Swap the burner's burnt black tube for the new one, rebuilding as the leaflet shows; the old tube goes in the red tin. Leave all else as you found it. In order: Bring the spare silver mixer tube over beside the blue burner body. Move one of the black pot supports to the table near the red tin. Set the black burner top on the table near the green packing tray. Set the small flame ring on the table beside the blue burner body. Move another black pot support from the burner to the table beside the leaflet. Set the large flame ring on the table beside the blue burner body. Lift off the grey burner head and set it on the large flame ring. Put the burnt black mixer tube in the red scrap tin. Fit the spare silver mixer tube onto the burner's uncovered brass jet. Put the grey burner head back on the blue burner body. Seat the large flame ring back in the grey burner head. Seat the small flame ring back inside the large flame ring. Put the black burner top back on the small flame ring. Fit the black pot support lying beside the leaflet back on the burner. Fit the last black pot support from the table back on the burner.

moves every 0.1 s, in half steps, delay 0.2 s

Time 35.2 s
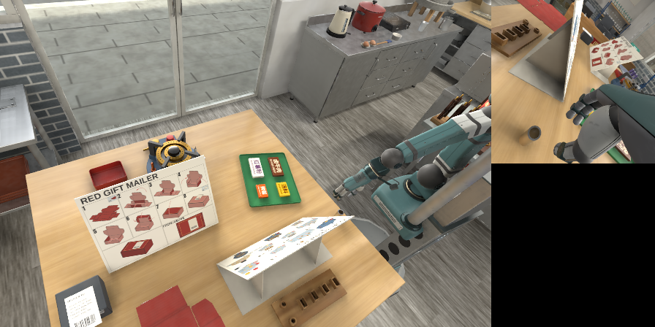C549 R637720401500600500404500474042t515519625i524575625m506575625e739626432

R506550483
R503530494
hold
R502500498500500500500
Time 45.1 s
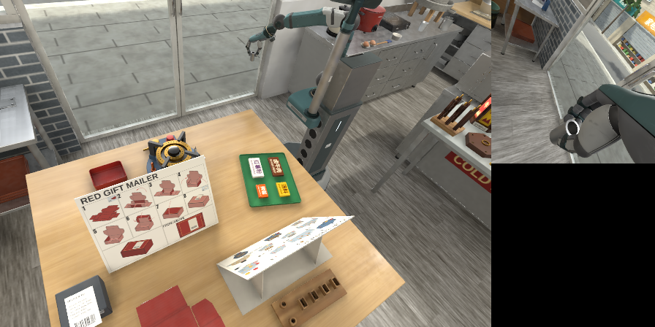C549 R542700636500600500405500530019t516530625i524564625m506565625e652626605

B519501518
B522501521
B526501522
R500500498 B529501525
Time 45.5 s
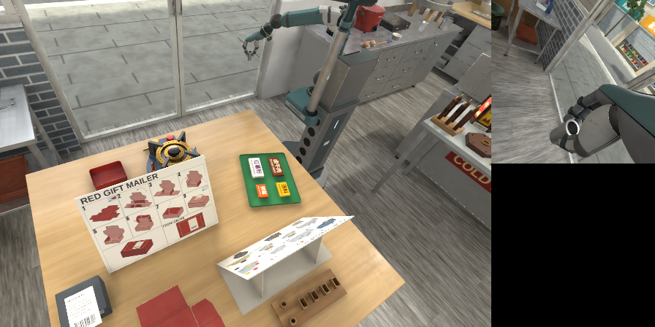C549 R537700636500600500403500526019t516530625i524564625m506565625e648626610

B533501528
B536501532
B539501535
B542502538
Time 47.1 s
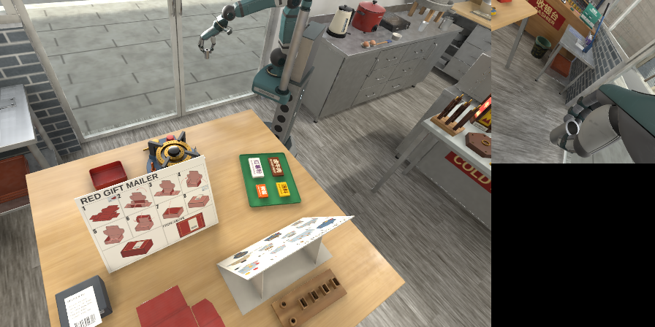C549 R472700625500600500403500475019t516530625i524564625m506565625e582626658

B572505564
B572505564
B573505564
B574505565
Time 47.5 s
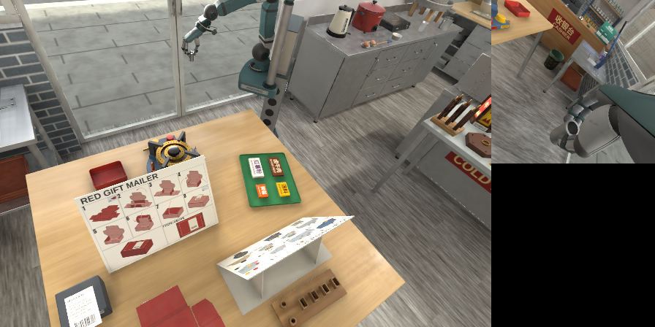C549 R451700613500600500410500456019t516530624i524564625m506565625e552626666

B575505566
B575505566
B576505567
B576505567
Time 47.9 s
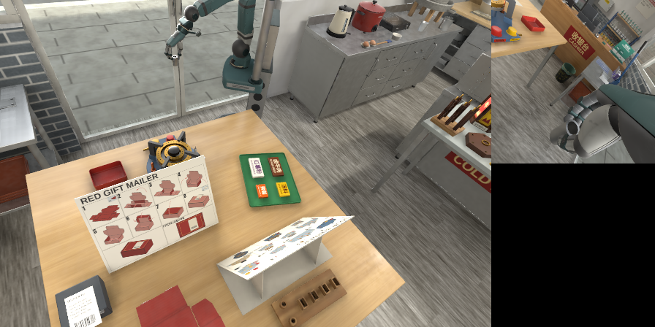C549 R431700595500600500421500439019t516530624i524564625m506565625e520626668

B575505567
B574505567
B575505566
B574505565
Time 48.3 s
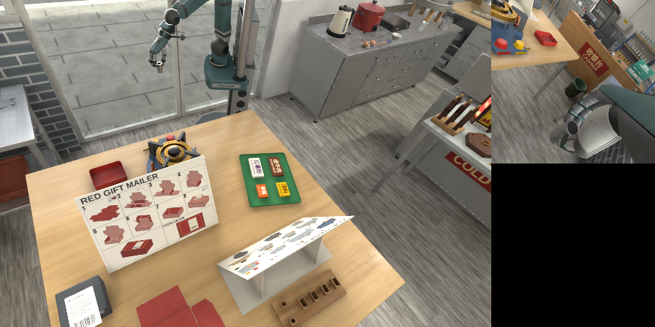C549 R415700574500600500435500424019t516530624i524564625m506565625e487626663

B573505564
B572505563
B571505562
B570505560
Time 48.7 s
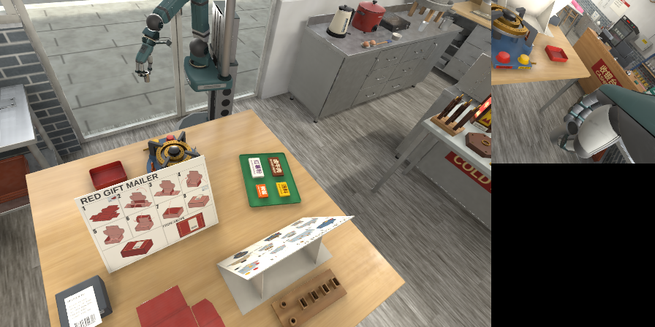C549 R405700549500600500453500412019t516530624i524564625m506565625e456626652

B568504558
B567504556
B565504555
B563503553
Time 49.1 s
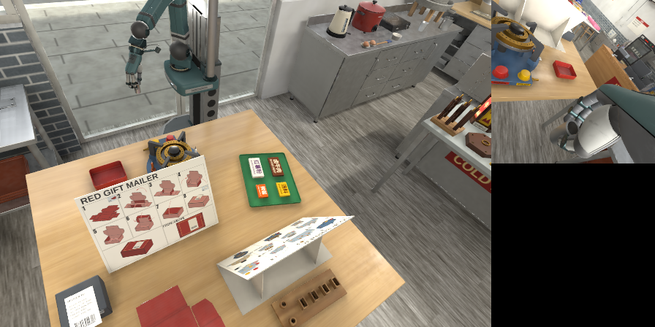C549 R399700525500600500471500404019t516530624i524564625m506565625e429626636

B561503551
B559503550
B556503547
B554502545
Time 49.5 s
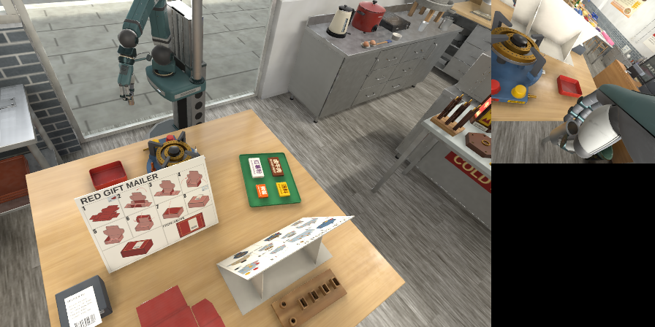C549 R398700502500600500488500401019t516530624i524564625m506565625e408626616

B551502543
B548502541
B546502539
B543501536
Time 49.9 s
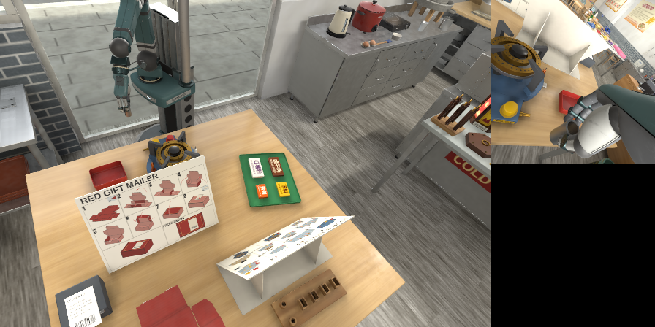C549 R401700483500600500503500400019t516530624i524564625m506565625e394626598

B540501533
B537501531
B534501528
R498500500 B530501525
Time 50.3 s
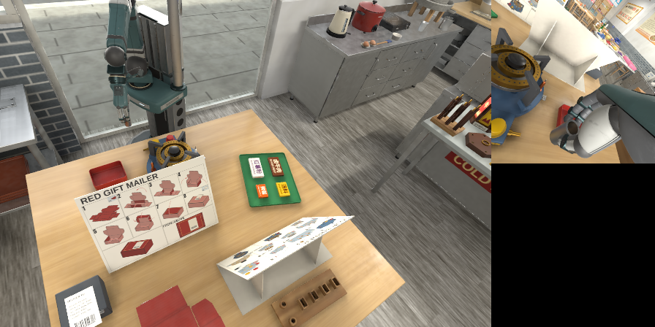C549 R405700468500600500515500401019t516530624i524564625m506565625e384626581

B526500522
B523500518
B520500517
B516500515
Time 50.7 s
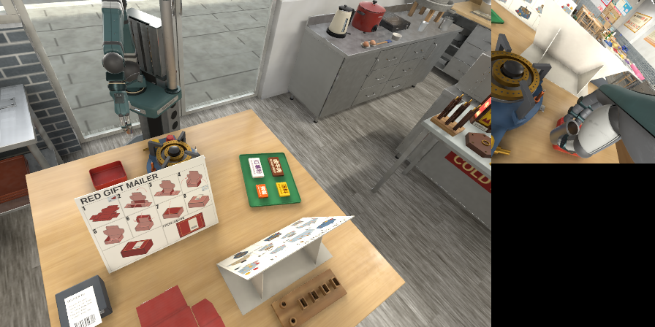C549 R408701458500600500523500403019t516530624i524564625m506565625e378626569

B513500512
B509500509
B505500506
hold
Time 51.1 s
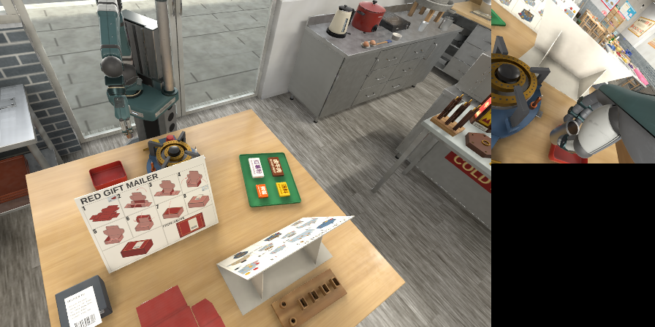C549 R410700452500600500527500404019t516530624i524564625m506565625e376626562

hold
hold
hold
B500500500
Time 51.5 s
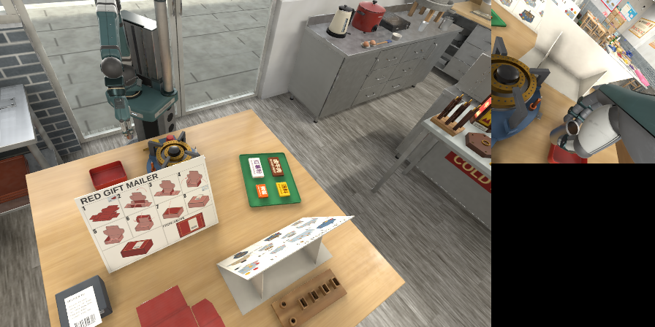C549 R411700451500600500528500404019t516530624i524564625m506565625e375626560

R495494505
R489498509500502500500
R481536512500504498500
R478578515500506498500
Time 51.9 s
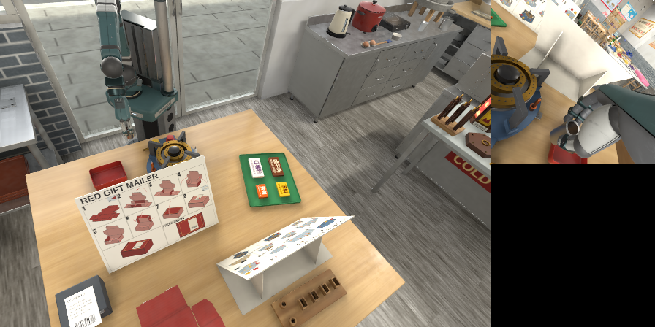C549 R410700452500600500528500404019t516530624i524564625m506565625e375626561

R478596515498506500500
R478598515498504500500
R478594515500504500500
R481588512500504500500
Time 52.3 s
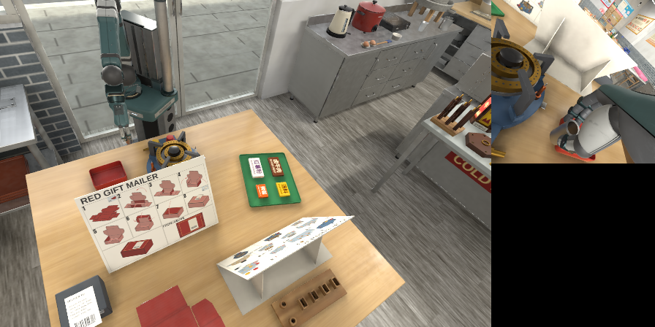C549 R406714455501600499524499403019t516530624i524564625m506565625e375626561

R487578508
R495564505500502500500
R498544502
R498528502
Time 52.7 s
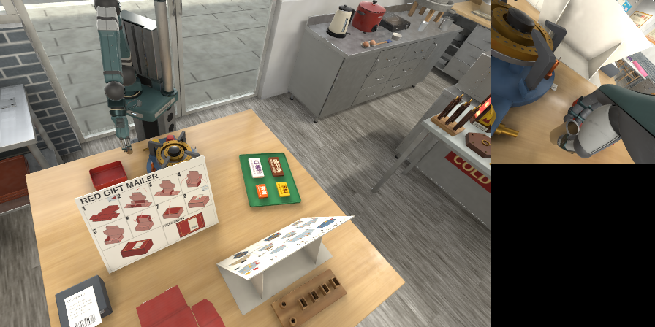C549 R403733457501600499522499402019t516530624i524564625m506565625e377627553

R498512500498500500500
hold
hold
R500502500t500507498m500496498
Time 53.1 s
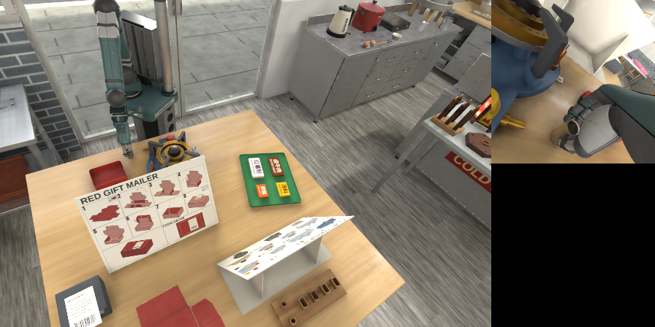C549 R402740458501600499522499402019t516530624i524564625m506565625e378627548

Rt500502500i500499500m500499500
Rt500499500i500501500m500501500
Rt500497500i500503500m500503500
Rt500495500i500505500m500505500
Rt500488500i500511500m500512500
Rt500491500i500509500m500508500
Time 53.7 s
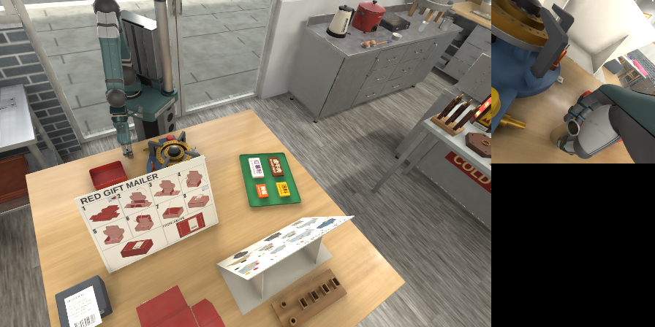C549 R402740458501600499522498402024t516528624i524566625m506567625e378627548

Ri499505500
hold
hold
hold
hold
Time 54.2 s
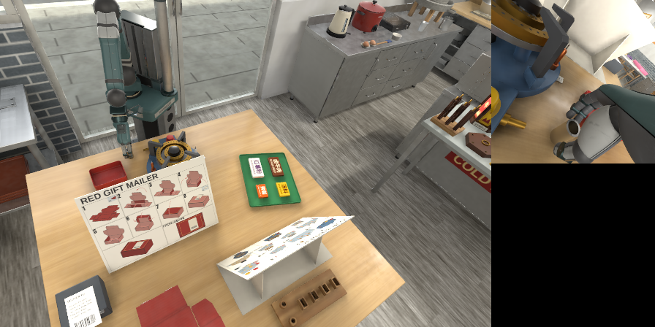C549 R402740458501600499522498402042t516518624i523575625m506576625e378627548

R500476500
R500452500
R500448500
R504452499499504496500
R512444498501510490500
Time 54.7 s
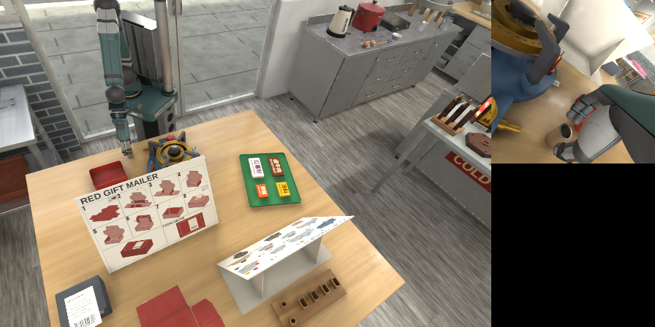C549 R402734458501600498522498402042t516518624i523575625m506576625e377627552

R520432499500518482500t499504500i500496500m500496500
R526428499497522478500t500504500i500498500m500499500
R528430496497522476500i500497500m500496500
R526442497499522476500t500503500i500498500m500499500
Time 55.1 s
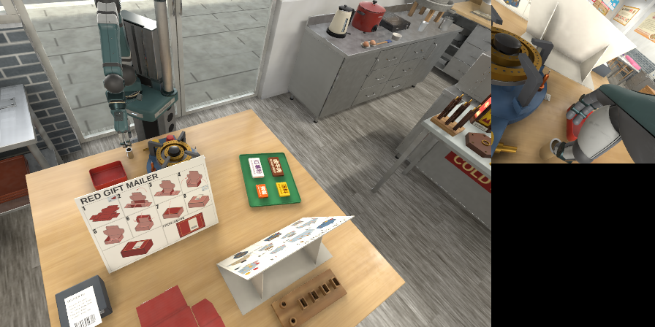C549 R406721457510599497512496401039t515520624i523573625m506574625e375626560

R526460499499520476500t500507498i500496499m500497499
R526478499499520476500t500502500i500499500m500499500
R528492500499520474500t500498500
R530500498501520474500m500500501
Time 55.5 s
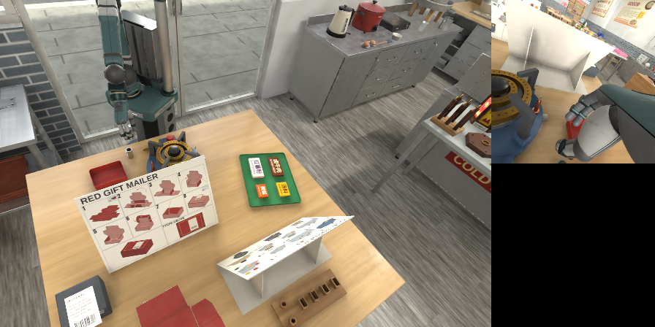C549 R412709457528596493495494400031t515525624i523570625m506572624e373626567

R528502498500520472500
R528502498500520472500t500499500
R526502501501518474500
R516502500500510484500
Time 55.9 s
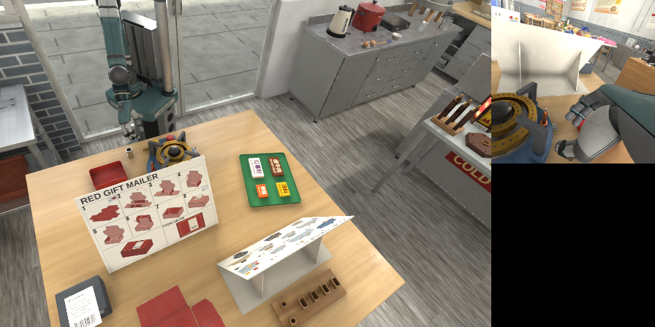C549 R419709456545588488478497402034t515522624i523571625m506572625e373626567

R506500501
hold
R500500500500500500500
R500504500
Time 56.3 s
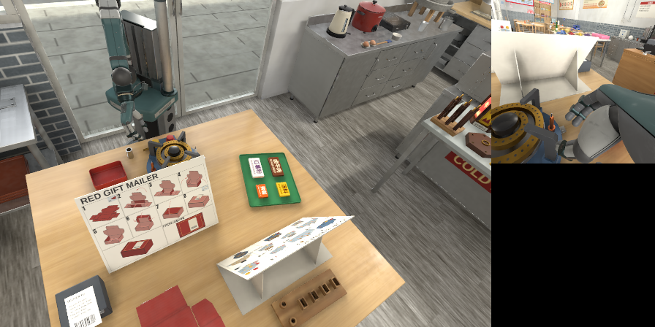C549 R422709456553584485472500404034t515522624i523571625m506572625e373626566

R506520499
R512538496500498500500
R515546494500498500500
R518544496500498500500
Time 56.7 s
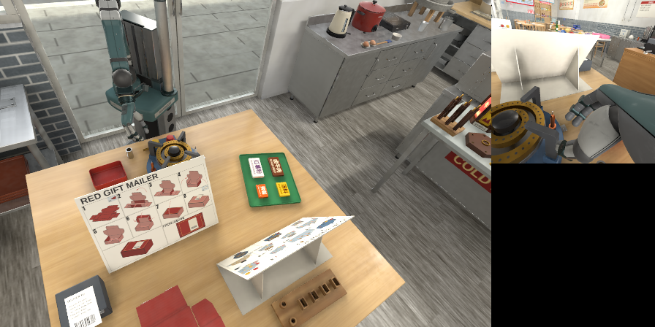C549 R423712456553584485473500404034t515522624i523571625m506572625e373626565

R518538498500496500500
R518532496500496500500
R520530495
R518526496500496498500
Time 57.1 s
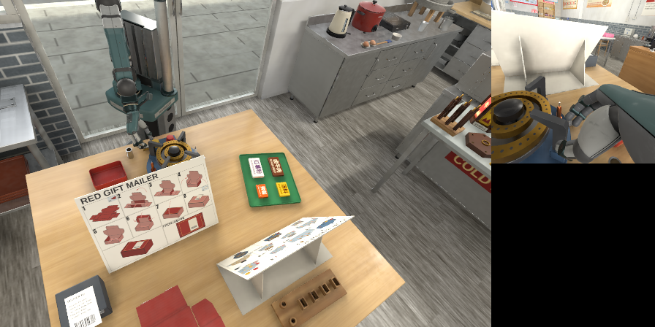C549 R427721455553584487475500403034t515522624i523571625m506572625e376626557

R512516498
hold
R500500500500500500500
Rt500505500i500495500m500495500
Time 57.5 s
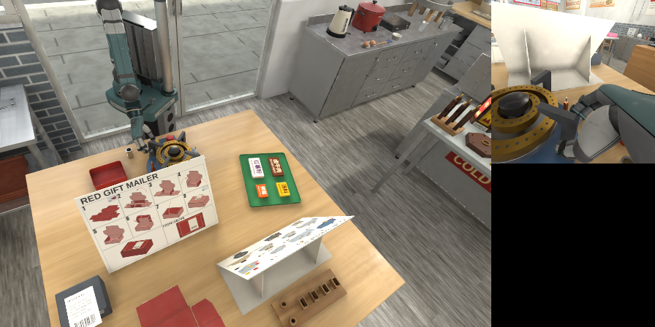C549 R430725454554583487477500403034t515522624i523571625m506572625e379627552

hold
Ri500495500m500495500
Rt500504500i500495500m500495500
Rt500503500i500495500m500495500
Rt500504500i500495500m500495500
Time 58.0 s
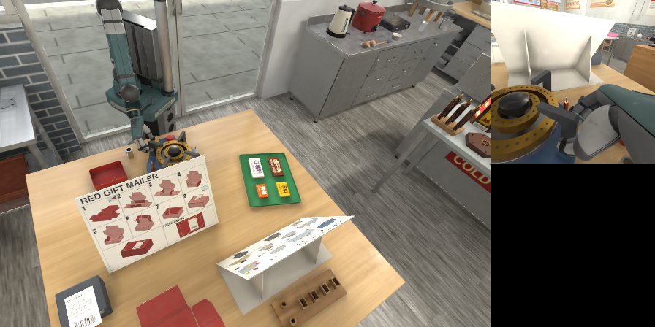C549 R430725454554583487477500403025t515527624i523566625m506567625e379627552

Rt500504500i500495500m500495500
Rt500504500i500494500m500495500
Rt500504500i500494500m500495500
Rt499504500i500499499m500500499
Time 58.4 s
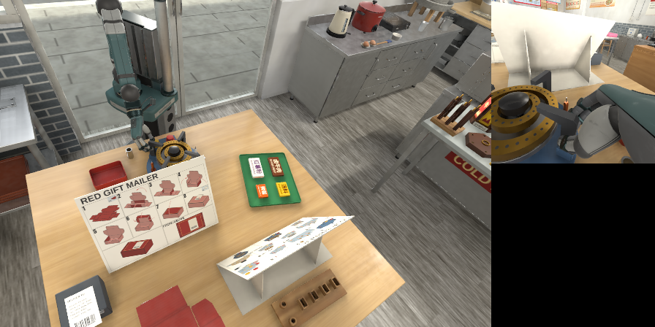C549 R430725454554583487477500403015t516531624i524561626m506561626e379627552

Rt499504500i500501499
Rt500504499i499495499m500496499
Rt501512495i498489497m499490497
Rt503521491i497484495m499486494
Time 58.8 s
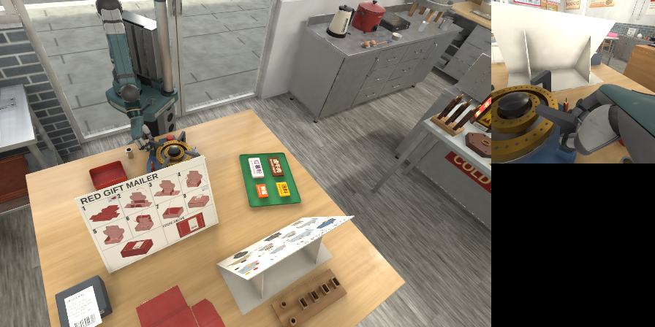C549 R430725454554583487477500403010t515534625i524559625m506560625e379627552

Rt503524490i497485494m499487493
hold
Rm499488494
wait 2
R498482502
R498462502
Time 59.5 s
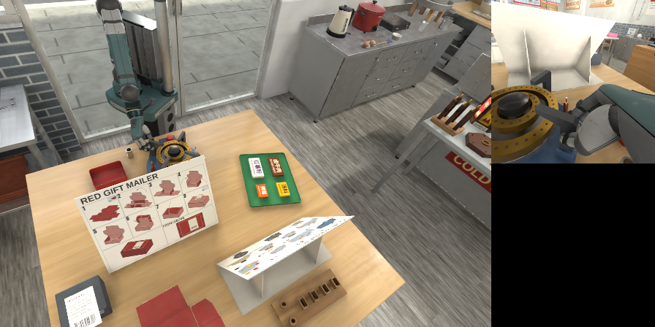C549 R430725454554583487477500403006t515535624i523556626m506557625e379627551

R500448502
R494450499498498502500
R470460486496496513500
R444472475493492523500
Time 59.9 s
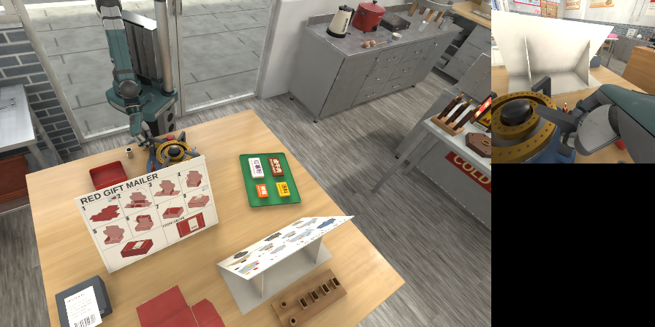C549 R430719454554583487477500403006t515535624i523556626m506557625e377626556

R431482466490490530500
R425490465490488532500
R423498464490488534500
R421504464492488533500
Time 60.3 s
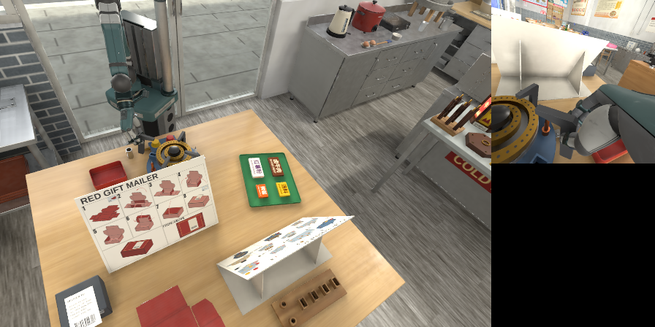C549 R419713449541590485483492402006t515535624i523556626m506557625e376626559

R421508464492488533500
R421510466494486533500
R421514464494486535500
R421516464496486535500
